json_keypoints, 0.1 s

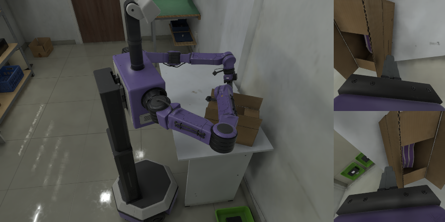R 470 -210 234, 28 7 -96, 65 73 24, 0. L 635 -20 230, 5 -35 -93, 75 64 -20, 0. Base. Camera -167 -905 1102, 28 68 -68, 92 -38 -1
{"right": {"points": [435.8, -218.1, 348.4, 463.3, -217.5, 231.1, 476.2, -203.0, 235.9]}, "left": {"points": [629.9, 22.9, 342.3, 642.9, -13.2, 228.2, 628.0, -25.9, 232.3]}, "base": [0.0, 0.0, 0.000]}

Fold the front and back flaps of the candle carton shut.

{"right": {"points": [445.1, -205.8, 341.3, 474.8, -203.6, 224.6, 487.8, -189.0, 229.9]}, "left": {"points": [616.6, 9.0, 336.5, 628.3, -28.9, 222.8, 613.4, -41.6, 227.2]}, "base": [-0.1, 0.0, 0.000]}
